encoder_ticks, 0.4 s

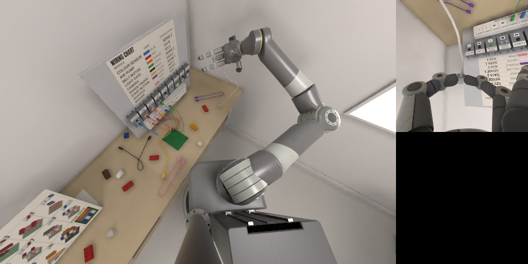R joints 66 88 110 103 -107 70 -99, 745 -21 442, 64 43 -64, -51 86 6, 11, tips 0 -20 158, 30 126 156, 0 14 160, -30 126 156. Torso joints 853. Base. Head -4 62. Camera 5 151 923, 47 -3 -88, -7 -100 0
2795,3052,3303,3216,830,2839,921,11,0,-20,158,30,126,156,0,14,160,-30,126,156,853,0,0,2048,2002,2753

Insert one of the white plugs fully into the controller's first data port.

2766,3091,3192,3297,809,2821,915,0,0,-12,153,30,127,155,0,2,154,-30,126,155,851,0,0,2048,2004,2753
